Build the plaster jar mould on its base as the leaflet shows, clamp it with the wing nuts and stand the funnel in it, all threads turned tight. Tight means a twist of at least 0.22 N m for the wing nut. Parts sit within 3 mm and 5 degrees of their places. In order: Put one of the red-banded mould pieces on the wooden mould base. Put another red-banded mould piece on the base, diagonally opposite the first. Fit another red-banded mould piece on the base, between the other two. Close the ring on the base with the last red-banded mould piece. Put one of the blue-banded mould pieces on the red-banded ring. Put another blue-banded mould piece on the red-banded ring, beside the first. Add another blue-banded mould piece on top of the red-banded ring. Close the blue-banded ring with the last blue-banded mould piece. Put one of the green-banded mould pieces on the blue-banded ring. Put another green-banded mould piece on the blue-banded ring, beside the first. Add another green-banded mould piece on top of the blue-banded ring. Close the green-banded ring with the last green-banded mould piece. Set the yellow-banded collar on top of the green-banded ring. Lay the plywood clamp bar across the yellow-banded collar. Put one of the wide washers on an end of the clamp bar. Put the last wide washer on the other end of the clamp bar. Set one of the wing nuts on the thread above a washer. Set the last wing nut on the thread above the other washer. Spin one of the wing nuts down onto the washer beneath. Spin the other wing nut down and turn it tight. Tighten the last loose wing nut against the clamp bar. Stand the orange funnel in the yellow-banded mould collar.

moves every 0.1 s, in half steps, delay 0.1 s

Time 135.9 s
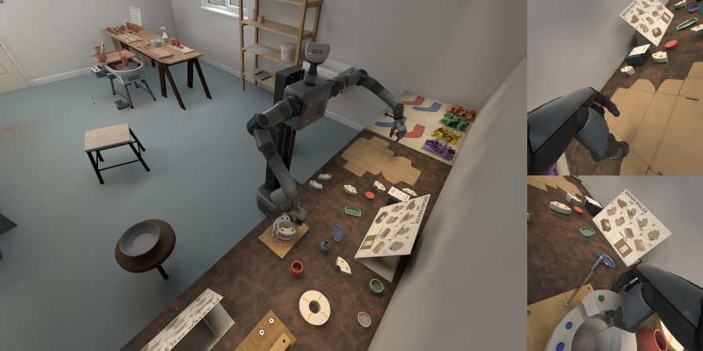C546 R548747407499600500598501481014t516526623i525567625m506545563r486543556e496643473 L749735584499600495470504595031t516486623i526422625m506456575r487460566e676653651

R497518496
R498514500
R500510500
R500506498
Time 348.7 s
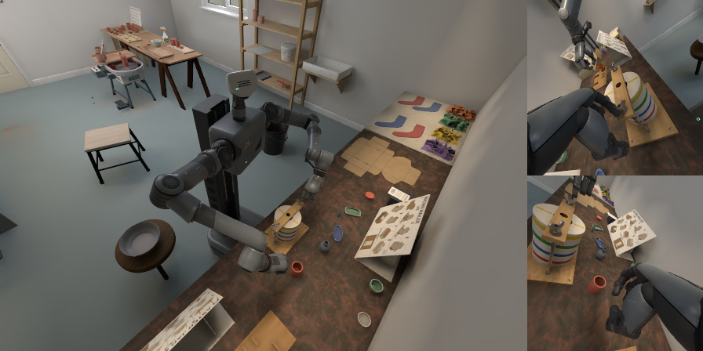C546 R516728339500600500596500528007t517530608i525563609m506544575r487540566e425635363 L563722430500600500548500587030t517486624i526423625m506456575r487460567e575679540

L475502475i500497500
L463502489i500495500
L459502508
L466500525i500495500
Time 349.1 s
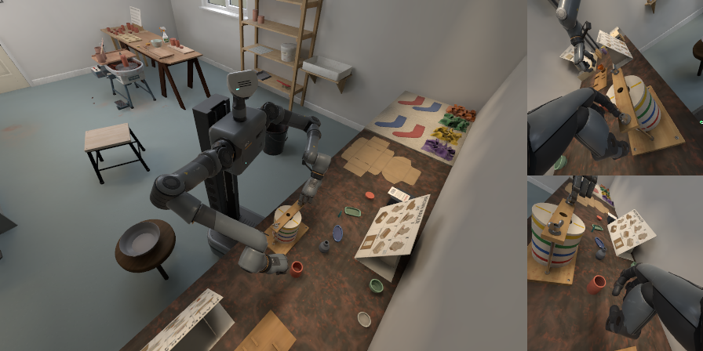C546 R516728339500600500596500528007t517530608i525563609m506544575r487540566e425635363 L557723426500600500548500588031t517486624i526422625m506456575r487460567e575680535

L481500535
L499500540
L519500533i500503500
L532502522i500505500
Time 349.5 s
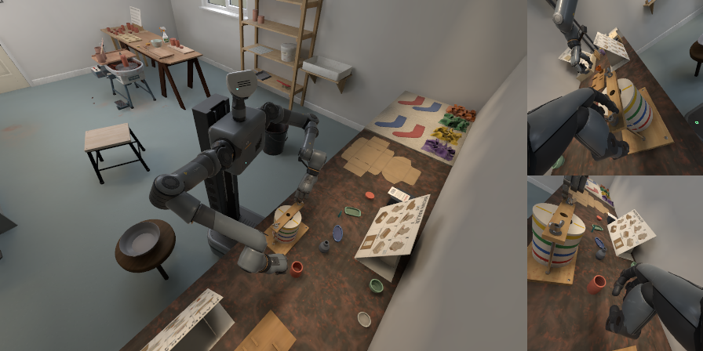C546 R516728339500600500596500528007t517530608i525563609m506544575r487540566e425635363 L555723433500600500548500588034t517486624i527415625m506456575r487460567e574680541

L539502503i499506500
L537500486i499507500
L532500470i499507500
L515502460i500503500
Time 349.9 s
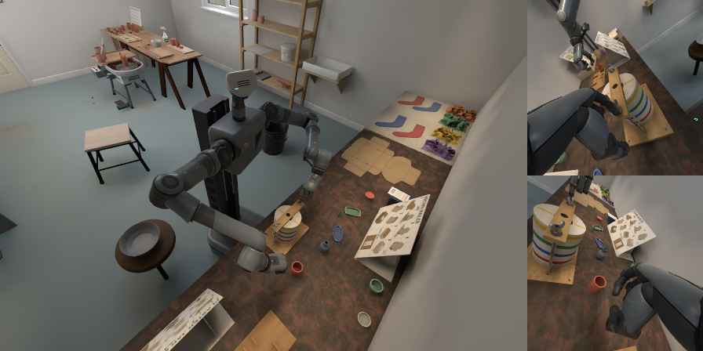C546 R516727339500600500596500528007t517530608i525563609m506544575r487540566e425635363 L561723433500600500549500587031t517486624i526422625m506456575r487460567e574679542

L494502460
L476502469
L465502485i500496500
L461502501i501494500
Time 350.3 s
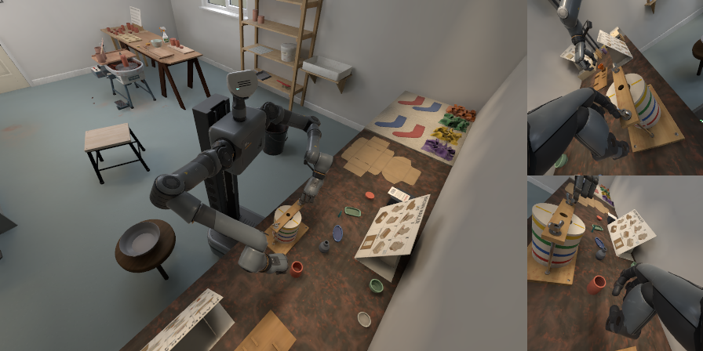C546 R516728339500600500596500528007t517530608i525563609m506544575r487540566e425635363 L560723426500600500548500588029t517486624i526426625m506456575r487460567e575680535

L463502521i501493500
L475502534
L492500539i500499500
L512500536e496484537
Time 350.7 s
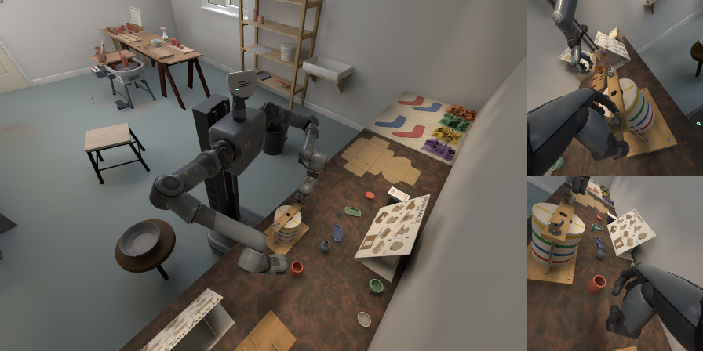C546 R516728339500600500596500528007t517530608i525563609m506544575r487540566e425635363 L554723430500600500548500588033t517486624i527417625m506456575r487460567e574681538

L529502522i500504500
L539502508
L538500489i499506500
L535500473i499507500
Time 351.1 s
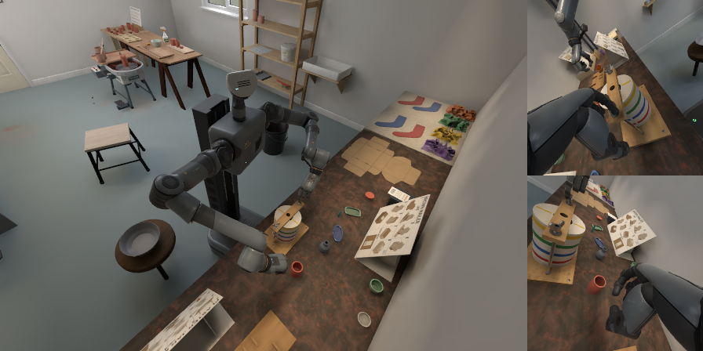C546 R516728339500600500596500528007t517530608i525563609m506544575r487540566e425635363 L559723435500600500549500587033t517486624i527417625m506456575r487460567e574679543

L516500463
L500500459
L480502466
L466504479i500496501
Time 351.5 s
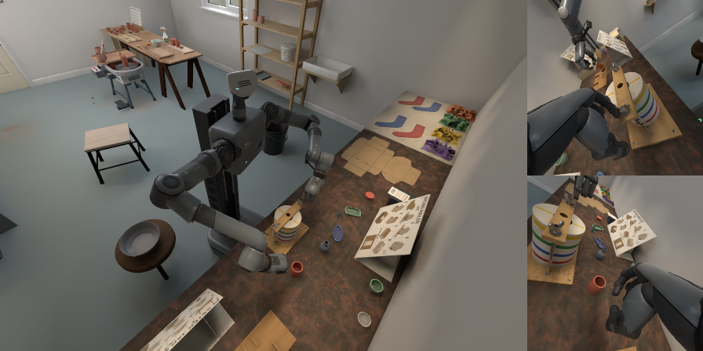C546 R516728339500600500596500528007t517530608i525563609m506544575r487540566e425635363 L562723428500600500548500587029t517486624i526426624m506456575r487460567e575679537

L461504497i501494501
L460502515i501493501
L471502532i500495500
L488500539
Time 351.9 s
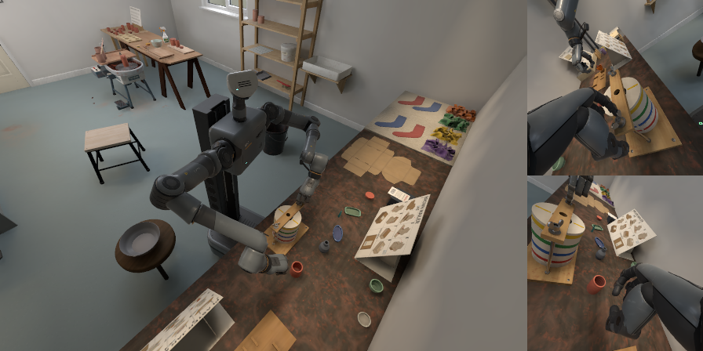C546 R516728338500600500596500528007t517530608i525563609m506544575r487540566e425635363 L555724428500600500548500588032t517486624i527419625m506456575r487460567e575681536

L510500537i500501500
L526500528i500504500
L535502510
L540502494i499507499
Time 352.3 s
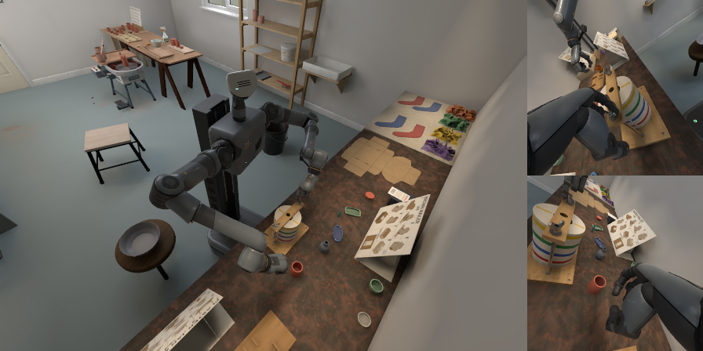C546 R516728339500600500596500528007t517530608i525563609m506544575r487540566e425635363 L557724435500600500548500588034t517486624i527415625m506456575r487460567e573679543

L533500477i499507499
L522500464
L503502461i500501500
L484502462
